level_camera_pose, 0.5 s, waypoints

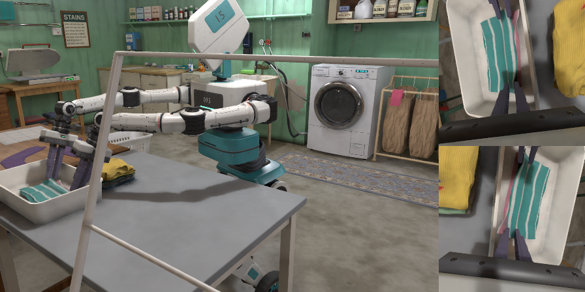R -646 504 1263, -19 92 -36, -59 -40 -71, 14. L -499 505 1130, -40 89 -23, 57 44 69, 15. Base. Camera 553, 0 30 95, 100 1 0
R339626566481592464441460429014 L375626533460589477557544569015 B500500500

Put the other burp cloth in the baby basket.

R339613567481591464441460430024 L376613533460589477557544569024
